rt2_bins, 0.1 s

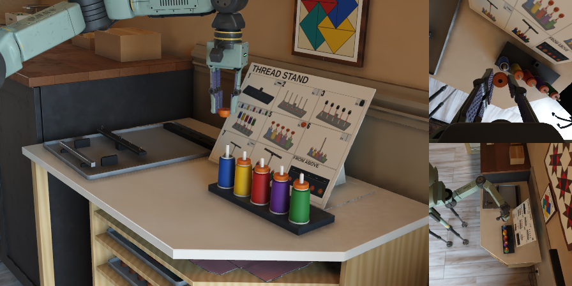R 716 -249 215, -1 0 -100, 42 -91 -1, 29. Base. Camera -231 -1182 538, 67 68 -30, 72 -69 2

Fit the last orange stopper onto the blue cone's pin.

0 129 125 121 128 128 128 255 128 128 128
